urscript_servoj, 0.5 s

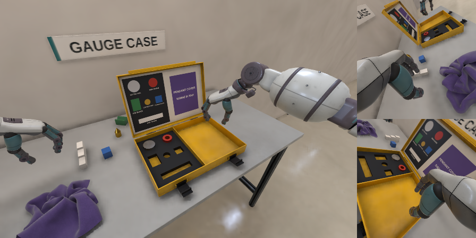R joints 108 46 -73 86 97 -65 -29, 828 -180 132, 0 -1 -100, 44 90 -1, 55, tips 22 20 153, 30 96 154, 6 96 154. L joints 36 80 -1 108 100 -64 -27, 619 478 131, -1 -2 -100, -73 69 -1, 54, tips 21 -21 153, 34 -95 154, 9 -95 155. Torso joints 392. Base. Head 0 35. Camera 238 -1 540, 82 0 -57, -1 -100 0
servoj([1.8830, 0.8066, -1.2726, 1.5040, 1.6976, -1.1290, -0.5039]) # right
rq_move(137) # right
set_thumb([0.022, 0.020, 0.153]) # right
set_index([0.030, 0.096, 0.154]) # right
set_middle([0.006, 0.096, 0.154]) # right
servoj([0.6345, 1.4008, -0.0142, 1.8922, 1.7445, -1.1225, -0.4784]) # left
rq_move(140) # left
set_thumb([0.021, -0.021, 0.153]) # left
set_index([0.034, -0.095, 0.154]) # left
set_middle([0.009, -0.095, 0.155]) # left
set_torso([0.392])
set_base([0.000, 0.000, 0.0000])
set_head([-0.0060, 0.6052])

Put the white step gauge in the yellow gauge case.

servoj([1.8803, 0.8063, -1.2733, 1.5030, 1.6979, -1.1270, -0.5055]) # right
rq_move(136) # right
set_index([0.030, 0.095, 0.155]) # right
servoj([0.8683, 1.3304, -0.2398, 1.8141, 1.7460, -1.1703, -0.5704]) # left
set_torso([0.393])
set_base([0.000, 0.000, 0.0002])
